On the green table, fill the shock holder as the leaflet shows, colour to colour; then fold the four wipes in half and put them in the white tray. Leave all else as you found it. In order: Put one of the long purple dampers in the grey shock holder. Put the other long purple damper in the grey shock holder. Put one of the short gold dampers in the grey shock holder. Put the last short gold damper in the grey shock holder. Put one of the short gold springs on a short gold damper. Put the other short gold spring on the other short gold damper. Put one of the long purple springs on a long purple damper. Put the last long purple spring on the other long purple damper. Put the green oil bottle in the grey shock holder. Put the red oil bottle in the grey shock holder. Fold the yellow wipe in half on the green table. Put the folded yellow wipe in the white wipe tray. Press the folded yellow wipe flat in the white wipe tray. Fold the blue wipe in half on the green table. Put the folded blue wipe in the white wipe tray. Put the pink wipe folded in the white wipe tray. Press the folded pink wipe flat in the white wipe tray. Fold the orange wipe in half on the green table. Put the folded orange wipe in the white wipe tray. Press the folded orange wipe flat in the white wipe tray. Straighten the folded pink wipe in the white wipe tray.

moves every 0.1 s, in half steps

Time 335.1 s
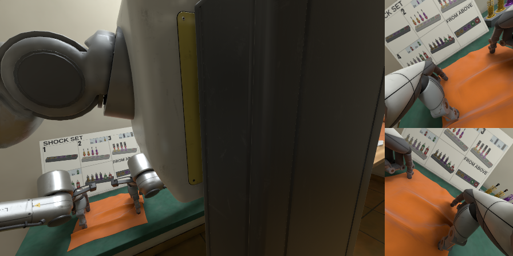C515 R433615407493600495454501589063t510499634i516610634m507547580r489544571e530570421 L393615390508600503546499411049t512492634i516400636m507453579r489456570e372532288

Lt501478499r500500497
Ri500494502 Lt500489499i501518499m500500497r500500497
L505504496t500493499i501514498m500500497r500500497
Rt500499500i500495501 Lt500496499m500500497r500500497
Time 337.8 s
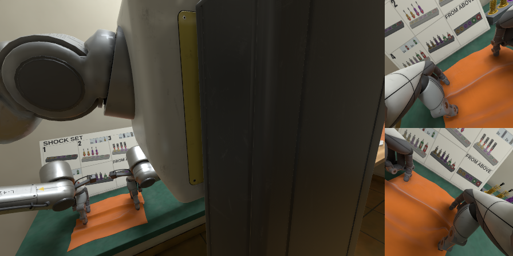C515 R432613408498599486455512588058t510498634i516598637m507547580r489544571e529568423 L392614392513599494545488412041t512490634i516413635m507453580r489456571e368528296

R497502510i501505499 L495502514i501472497
R497502510i500507499 L495504511t499505500i501476496
R497502510i500509499 L497504510i501483496
Ri500510498 Li500490498
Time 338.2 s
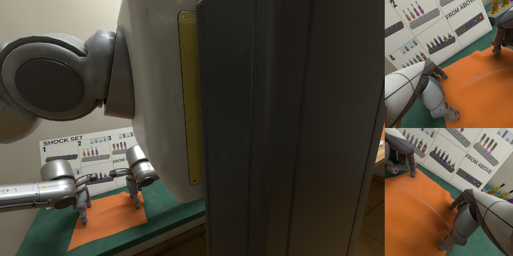C515 R431613410498599486455512588058t510498634i516598637m507547580r489544571e528568423 L391614395513599494545489412061t511498634i517388633m507453580r489456571e368529297

Ri500511498 Li500497500
Ri500511498 Li499501501
Ri500509498 Li499504501
Li499506501
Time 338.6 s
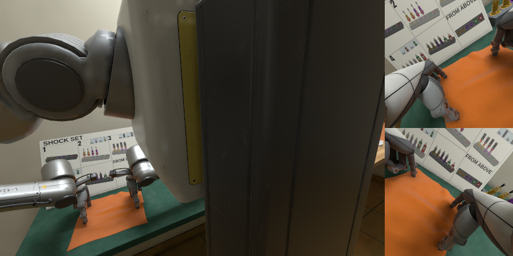C515 R431613410498599486455512588062t510498634i516606635m507547580r489544571e528568423 L391614395513599494545489412062t511499634i516388634m507453580r489456571e368529298

Li500508501
Ri500503499 Li500510501
Ri500502499 Li500511502
Li500512502
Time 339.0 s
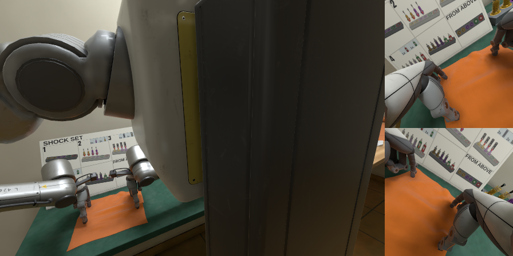C515 R431613411498599486455512588063t510498634i516607635m507547580r489544571e528568423 L391614395513599494545489412060t511499634i516392634m507453580r489456571e368529298

R501500502i500501500 Li500511502
R499500508 L502500496i500512502
R497500512i500500501 Li500511502
R495500514i500502500 L503500498i500510501
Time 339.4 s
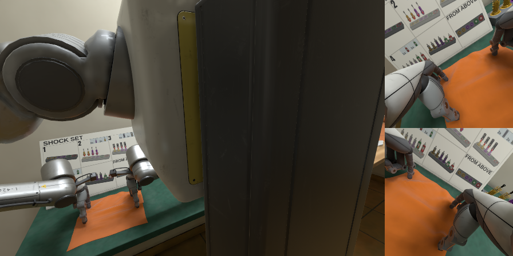C515 R431613412498599486455512588061t510498634i516603636m507547580r489544571e528568424 L391613395513599494545489412056t511499634i516400635m507453580r489456571e368529298

R495502514 L503498498
R495502514
R498502511i500507498 L502498499i500502500
R500502507i500508498 Li501500500
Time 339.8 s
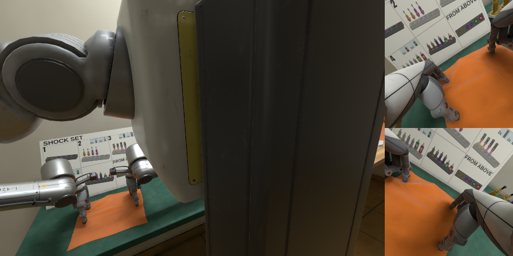C515 R429613414498599486455512588059t510498634i516600636m507547580r489544571e528567424 L391613395513599493545488412053t511499634i516406636m507453580r489456571e368528298

Li500498500
Ri500508498 Li500497500
Li500496500
L503498500i500496500
